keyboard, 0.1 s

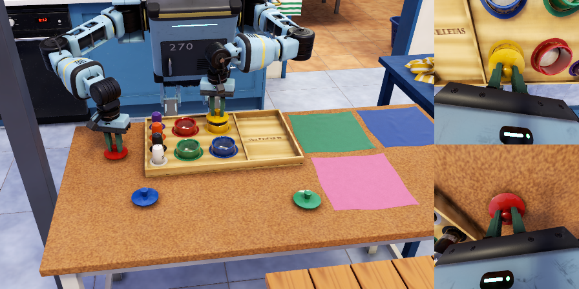R -333 810 1158, 1 100 0, -98 1 20, 21. L 3 750 1287, 0 100 -1, -99 0 13, 21. Base. Camera 838, 0 57 82, 100 0 0

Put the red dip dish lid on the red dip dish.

R> x6 L> f1 x7
